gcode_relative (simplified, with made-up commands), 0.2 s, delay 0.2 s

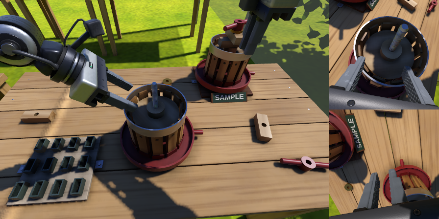R 457 -220 288, -1 0 -100, -100 0 1, 18. L 393 65 205, 16 -66 -73, -97 -23 0, 64. Base. Head -3 49. Camera 118 -5 467, 65 -4 -76, -6 -100 0

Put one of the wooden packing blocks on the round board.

T2 G91 G1 X14.3 Y46.8 Z-0.8 A4.1 B1.0 C-1.5 S70.0
